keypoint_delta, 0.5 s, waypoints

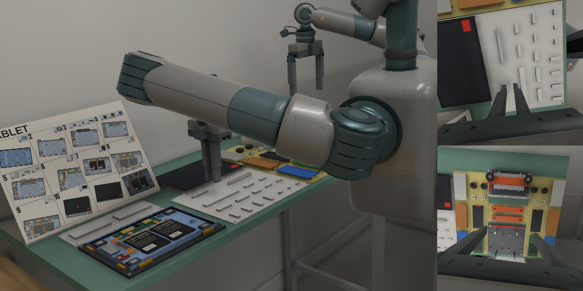R 281 347 1714, 0 100 0, 76 0 65, 128. L -54 500 1326, 0 100 -1, 71 -1 -71, 19. Base. Camera 548, -2 29 96, 100 8 0

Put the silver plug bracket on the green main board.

R500500500 L568506582500500501500500501 B500500500
